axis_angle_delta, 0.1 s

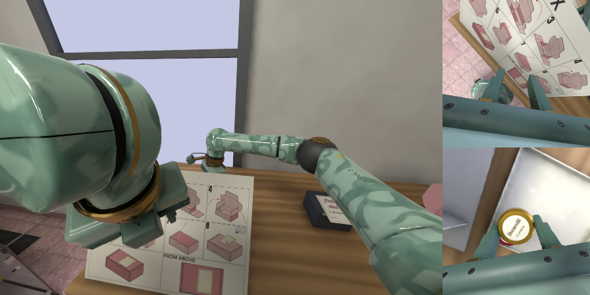R 589 -209 76, -1 20 -98, 100 -1 -1, 57. L 375 -25 262, 39 -8 -92, 1 -100 10, 40. Base. Camera 177 -43 484, 79 -42 -44, -47 -88 0

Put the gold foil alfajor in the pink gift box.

right position: -3.7 -4.0 0.9; rotation: -0.12 0.16 -0.98 6.0; gripper: 5.5
left position: -0.1 0.0 0.0
base: 0.0 0.0 0.0
